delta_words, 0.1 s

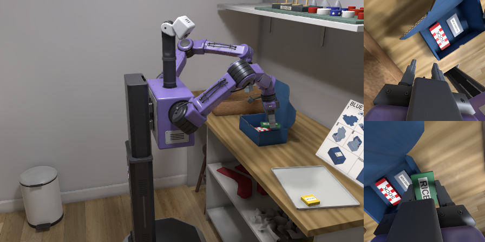R 435 655 1626, 18 98 -2, -8 -1 -100, 54. L 368 568 1916, 13 98 -15, -50 -6 -86, 42. Base. Camera 778, 0 37 93, 100 1 0

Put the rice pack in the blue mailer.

R left 6 down 3 away 64 ccw 7 close 2 L right 0 B500500500
